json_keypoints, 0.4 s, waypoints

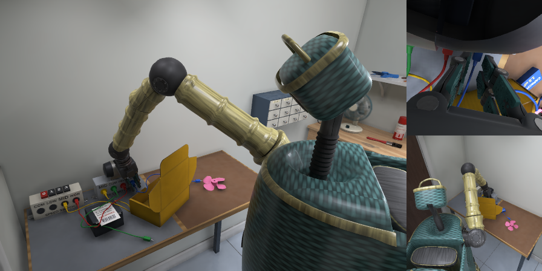R 787 -325 57, -5 -28 -96, -58 -77 26, 21. Base. Camera 142 582 820, 29 -86 -42, -94 -33 3
{"arm": {"points": [794.0, -291.2, 172.0, 799.3, -309.5, 51.8, 775.6, -341.2, 62.5]}, "base": [0.0, 0.0, 0.000]}

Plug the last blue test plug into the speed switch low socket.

{"arm": {"points": [784.5, -287.0, 241.7, 794.0, -300.5, 119.8, 759.0, -339.4, 133.4]}, "base": [0.2, 0.0, -0.001]}
